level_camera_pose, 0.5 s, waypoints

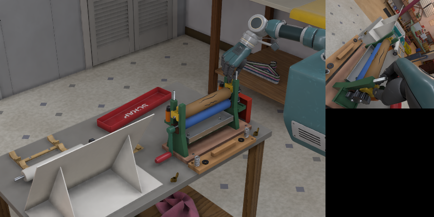R 255 896 1717, -14 98 16, -75 0 -66, 0, tips 15 35 124, 16 56 126, 6 44 68, -10 41 61, -21 40 55. Base. Camera 1116, 0 51 86, 100 1 0
R564724679486598516425500434000t500500500i500500500m500500500r500500500l500500500 B500500500

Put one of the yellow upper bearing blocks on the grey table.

R567691679486598515425500434000t501506498i501494498r500499500l500499501
